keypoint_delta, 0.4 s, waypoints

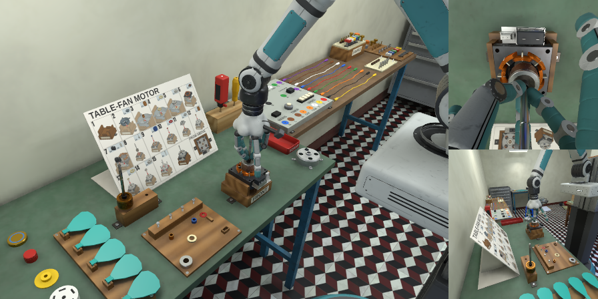R 103 616 872, 3 100 0, -99 3 12, 1, tips 0 -8 147, 89 -29 145, 6 8 147, -5 6 147, -89 -29 145. Base. Camera 761, 2 57 82, 100 -4 0

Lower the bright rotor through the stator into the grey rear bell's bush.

R502501505516500498483500502t502522484i500500500m478476473r518489487l499500500
